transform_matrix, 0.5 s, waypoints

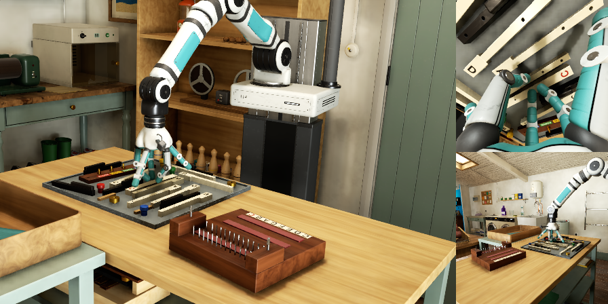R 667 -85 851, 0 1 -100, -13 -99 -1, 19, tips 0 -18 147, 113 -37 129, 10 14 146, -10 14 146, -113 -37 129. Base. Camera 1944 793 1358, -86 -43 -26, -46 89 5
matrix: 0.991 -0.133 0.004 0.667 -0.133 -0.991 0.005 -0.085 0.003 -0.006 -1.000 0.851; gripper: 0.019; thumb: 0.000 -0.018 0.147; index: 0.113 -0.037 0.129; middle: 0.010 0.014 0.146; ring: -0.010 0.014 0.146; little: -0.113 -0.037 0.129
base: 0.000 0.000 0.000

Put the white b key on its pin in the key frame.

matrix: 0.991 -0.133 0.003 0.665 -0.133 -0.991 0.005 -0.084 0.003 -0.006 -1.000 0.829; index: 0.113 -0.037 0.128
